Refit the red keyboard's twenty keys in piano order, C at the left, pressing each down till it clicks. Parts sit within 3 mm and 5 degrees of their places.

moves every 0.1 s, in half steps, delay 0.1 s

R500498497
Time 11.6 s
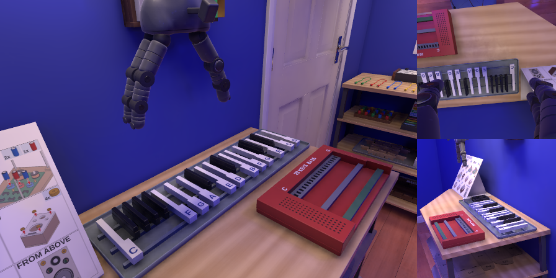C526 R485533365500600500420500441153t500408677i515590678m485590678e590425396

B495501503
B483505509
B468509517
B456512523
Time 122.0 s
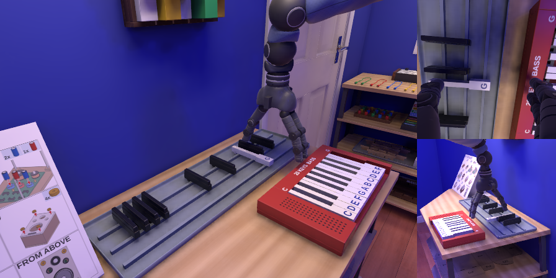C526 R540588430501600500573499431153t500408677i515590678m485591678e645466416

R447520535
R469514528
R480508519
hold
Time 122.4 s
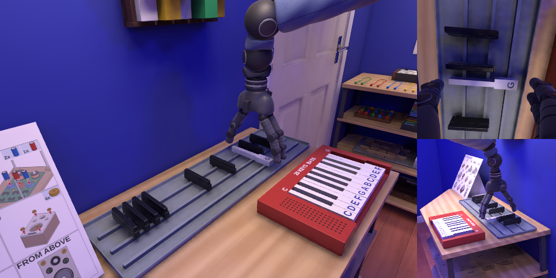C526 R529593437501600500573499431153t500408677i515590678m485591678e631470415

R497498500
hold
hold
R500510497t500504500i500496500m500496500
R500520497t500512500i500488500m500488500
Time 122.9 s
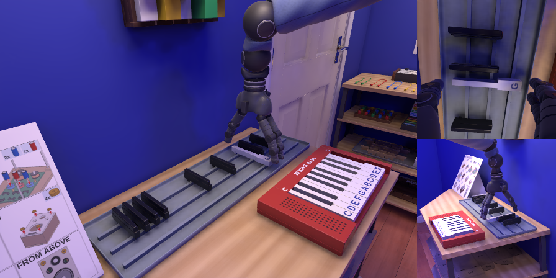C526 R528593438500600500573500431153t500408677i515590678m485591678e630471415

R501516499500498500500m500488500
Rt500502500i500501500m500501500
Rt500501501i500500501m500500501
Rt500506503i500496502m500496502
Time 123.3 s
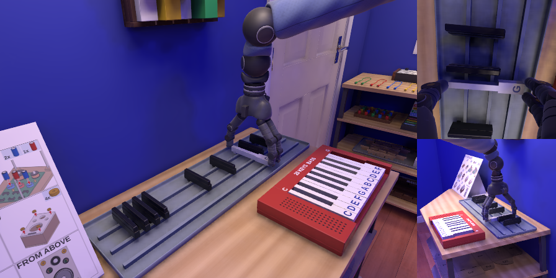C526 R528596438500600500573500432142t500417677i515582678m485581678e630472415

Rt500510502i500490502m500490502
R500494497
R500486497
R503474494t500509502
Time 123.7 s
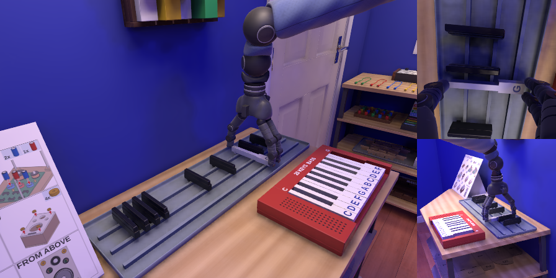C526 R529596438500600500573500432140t500418678i515580679m485580679e630472415

R515468481t500510502
R532466467
R553464456e554476506
R568462451e570474506
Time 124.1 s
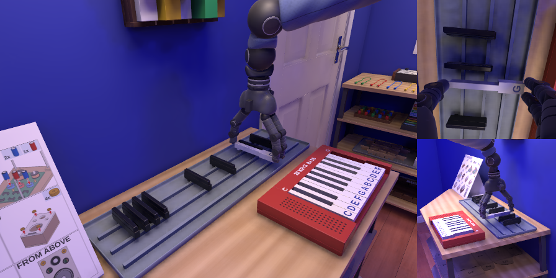C526 R532591434500600500573500432139t500419678i515581679m485580679e635469415

R583468459e583484510
R593482471e590496511
R599492479e593502511
R603496485e595504508
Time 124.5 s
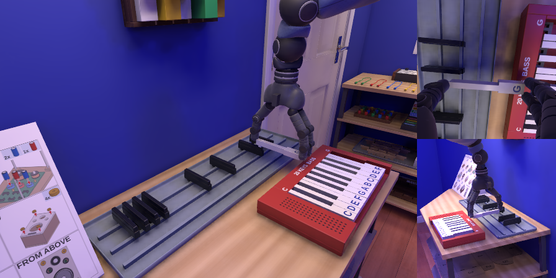C526 R549585426499600501573501432139t500419678i515581679m485580679e653464417

R601496486e595506505
R601498486e598510502
R601496486499498499500e598514499
R600496485e598516496
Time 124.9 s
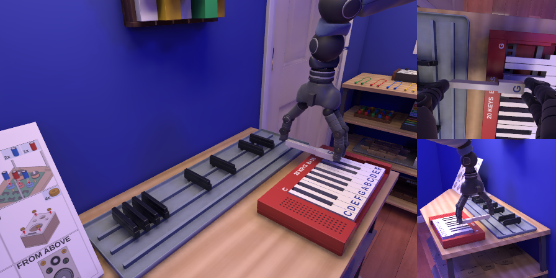C526 R570585423499600500573501432139t500419678i515581679m485580679e674465418

R600498485e597518494
R596498487e593520490
R583500489e580520489
R563502490
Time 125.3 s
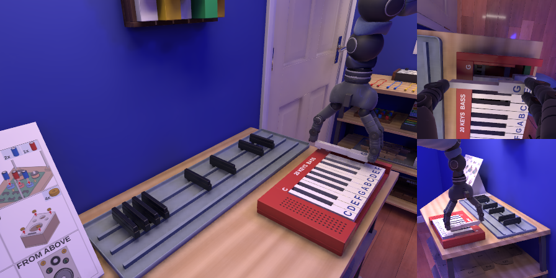C526 R592585421499600500574501433139t500419678i515581679m485580679e696468416

R539506492
R520508496
hold
hold
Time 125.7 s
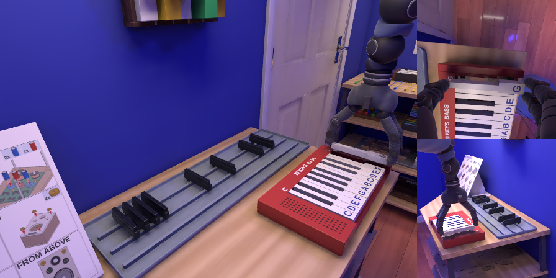C526 R601586420499600500574500433139t500419678i515581679m485580679e706471414

hold
R501502496
R501506496
R500510497
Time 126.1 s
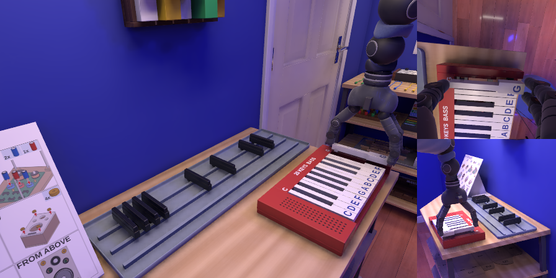C526 R602587420500600500574500433139t500419678i515581679m485580679e706471414

R500510497
hold
R498500496
R498500496
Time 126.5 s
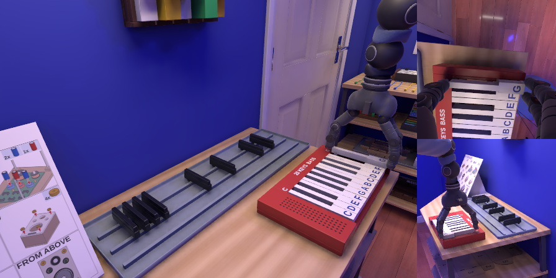C526 R602590420500600500574500433139t500419678i515581679m485580679e705472415

R500504497
hold
hold
hold
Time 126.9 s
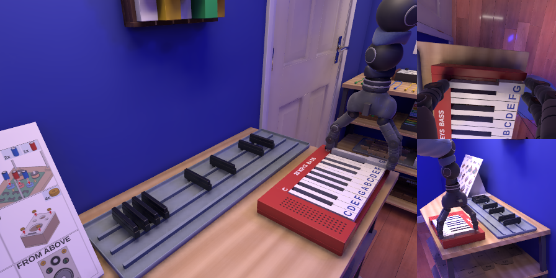C526 R602591419500600500574500433139t500419678i515581679m485580679e705473415

R497500497
R499502499
R499504499
R500504497
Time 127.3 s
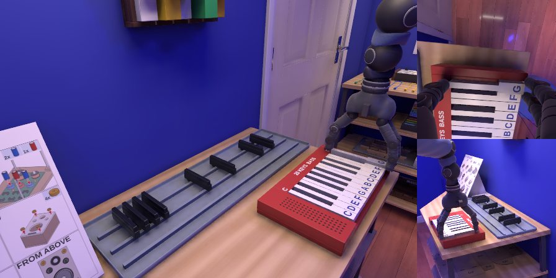C526 R601591420500600500574500433139t500419678i515581679m485580679e705473415

hold
hold
Rt500507502i500494501m500495501
Rt500502500i500498500m500498500
Rt500499500i500501500m500501500
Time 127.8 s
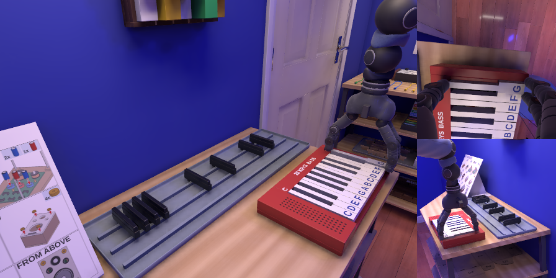C526 R601592420500600500574500433140t500419678i515581679m485580679e704473415

Rt500498500i500502500m500502500
Rt500497500i500504500m500504500
Rt500496500i500504500m500504500
Rm500502500
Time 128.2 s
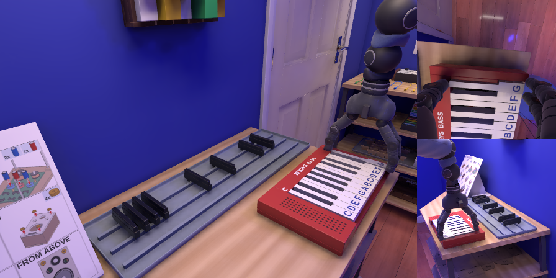C526 R601592419500600500574500433144t500416677i515583678m485583679e704473415

Rt500497500i500500501
hold
hold
R500494497
R500480497
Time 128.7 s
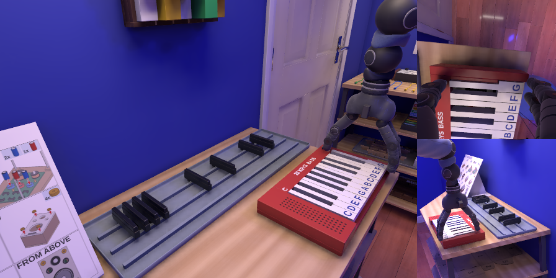C526 R601592419500600500574500433151t500412677i515586679m485585679e705473415

R496466502
R476470527500502500500i500501499m500501500e477484501
R456484555t500499500i500502499m500502500e452486508
R443498569e435490512
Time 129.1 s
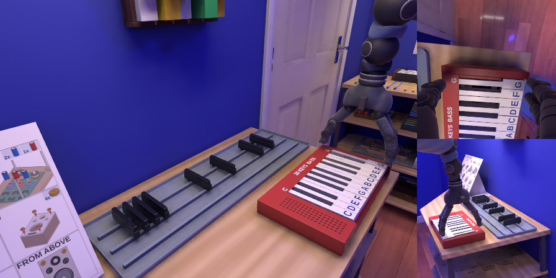C526 R598587423500600500573500432152t500412677i515585679m485586678e703471415

R444506568e437498513
R463512544
R483516522
R495516506504502504500
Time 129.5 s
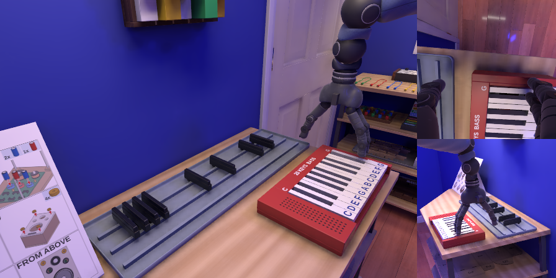C526 R589589436500600499573499432153t500411677i515587678m485587678e691469417

R499512499
R500508497504500504500
R499510499m500499500
R500510497504500504500
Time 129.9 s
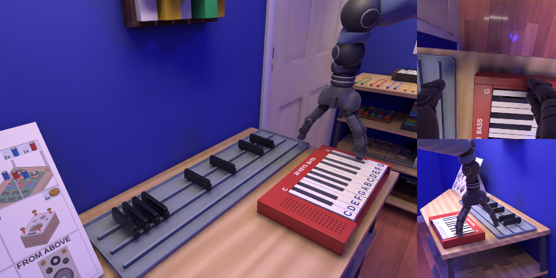C526 R588591437499600500573501432153t500411677i515587678m485589678e691471418

Rm500497501
Rm500495502
hold
R501504496t500503500i500496500m500491502
R501488496504502501500t500511500i500488500m500485502
R497472497501502499500
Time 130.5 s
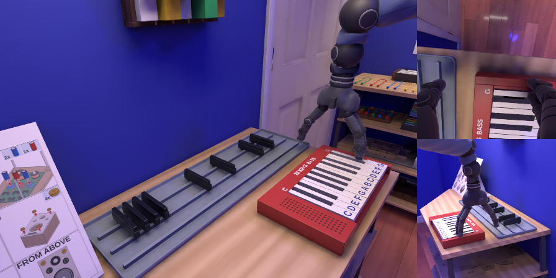C526 R588592437499600500573500432152t500413677i515585678m485589677e690471418

R479470502t500509499i500489499m500487500
R457480509501504501500t500506499i500490499m500489499e460488502
R433490515503508503500t500506500i500496500m500491500e437490505
R417492520503508503500t500506500i500495500m500495500
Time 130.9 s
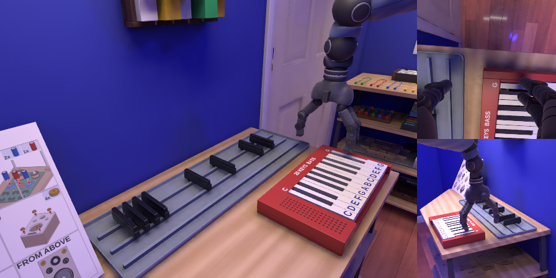C526 R582587439500600500572500430122t500425677i515570678m485570678e685469418

R412494523503508503500t500501500i500498500
R411496524503508503500t500499500i500494500m500496500
R411498524503508503500t500500499i500499500m500499500
R412500526503508503500t500502500i500499500m500499500e412508499
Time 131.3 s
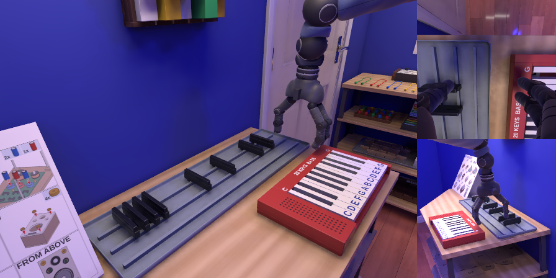C526 R563587444499600501567502426116t500427677i515566678m485565678e668468419

R415502531504510504500t500507501i500497501m500497501e415508496
R421506539506508503500t500504500i500501500m500501500
R436510542503506503500
R452510538503504503500
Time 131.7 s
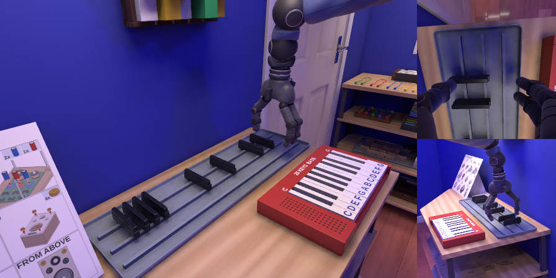C526 R545589452498600503563504422110t500433677i515565678m485565678e650469418

R469508528
R481504518
R492500506
hold
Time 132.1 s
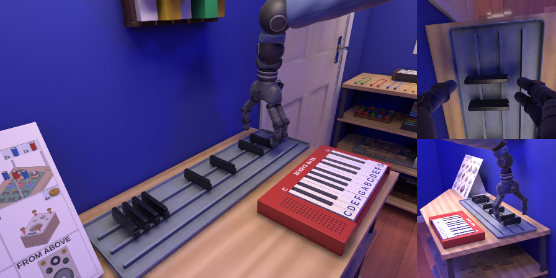C526 R539591458497600504562505421111t500432677i515566678m485566678e641472418

R500496497
hold
R500500497t500503500i500495500m500496500
R500510497t500511500i500488500m500488500
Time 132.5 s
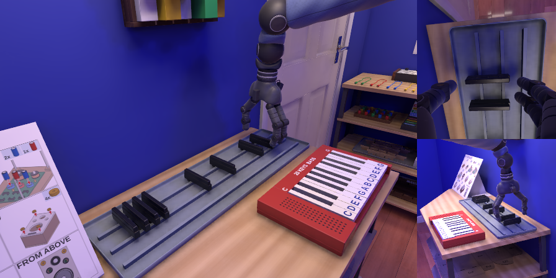C526 R539591458497600504562505421111t500433677i515566678m485566678e641472418

R500520497t500511500i500488500m500488500
R500516497t500509500i500488500m500488500
Rt500505500i500490500m500490500
Rt500499500i500500501m500495500
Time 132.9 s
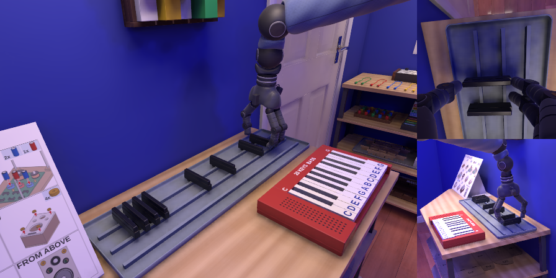C526 R539595458497600504562505421088t500443677i515554678m485552678e640474418

Rt500495500i500499500m500499500
Rt500503500i500494500m500496500
Rt500505500
R500496497t500505500i500494500m500496500
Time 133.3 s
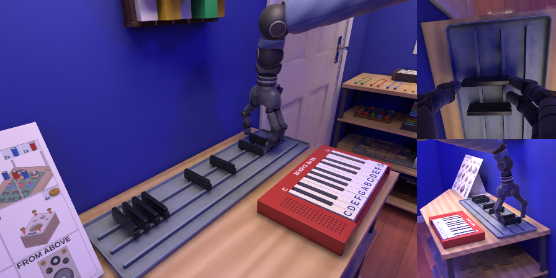C526 R539594458497600504562505421086t500442677i515552678m485548678e640474418

R500492497t500505500i500493500m500497500
R501484496t500505500m500497500
R503472494t500506500i500492500m500497500
R515464484t500507500i500491499m500496499
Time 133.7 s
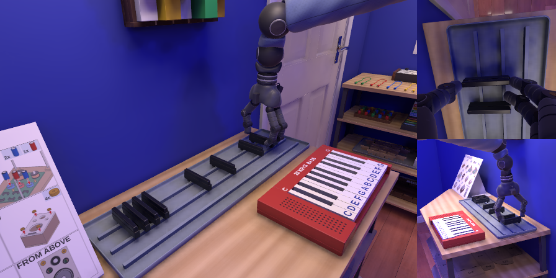C526 R539593458497600504562505421083t500443677i515551678m485544678e641474418

R531460469t500508500i500490499e533478500
R550456454t500509500i500489499m500496500e554472500
R562452443t500510500i500488499m500497500
R575462438t500511500i500487499m500497500
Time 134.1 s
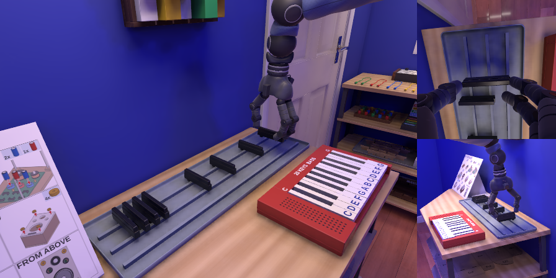C526 R547584451496600505562506421080t500444677i515551678m485540678e649468418

R583476441499498499500t500512499i500486498m500497499
R588488445e588498501
R591494444t500513499i500484499m500497500e589500500
R593496444t500514499i500481498m500496500e591506498
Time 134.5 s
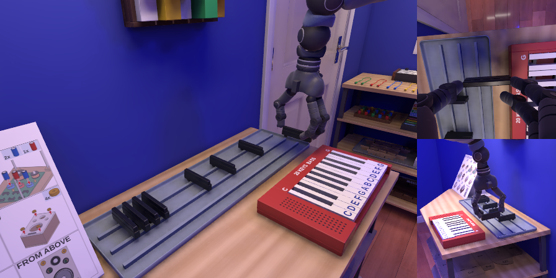C526 R565580439496600505562507422077t500445677i515552678m485537677e669465418

R591496444499498499500e590512495
R591498444t500516499i500479498m500496500e590516493
R588498447e586518491
R574506457t500517498i500477497m500496499e569518492
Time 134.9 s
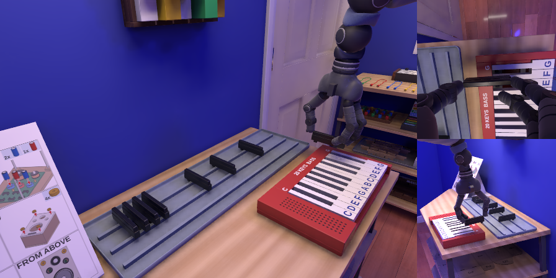C526 R584580428496600505563507423074t500446677i515553678m485533677e690466416

R555514466i500479498m500498499
R530518479t500514499i500480498m500500499
R512514489t500512499i500481498m500503500
R503508497t500510500i500482499m500504501
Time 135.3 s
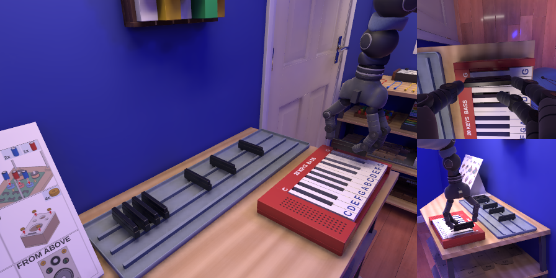C526 R594583422496600505563506423073t500447677i515553678m485531676e701469415

R500500497499500499500i500483499
Rt500511499i500481498
Rt500514499i500479498m500498500
Rt500516498i500477497m500497499
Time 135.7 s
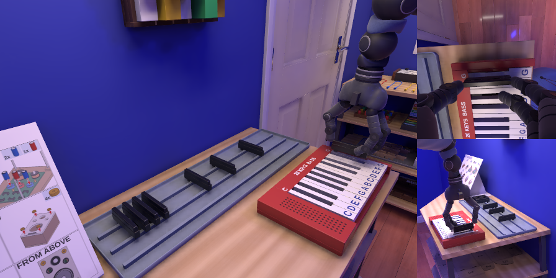C526 R594584422497600504563505422075t500446677i515553678m485534677e701470415

R498500493503500503500
R495502490504502504500t500515499i500479498
R494502489504504504500t500513499i500480498m500501500
R495502490504502504500t500512499i500481498
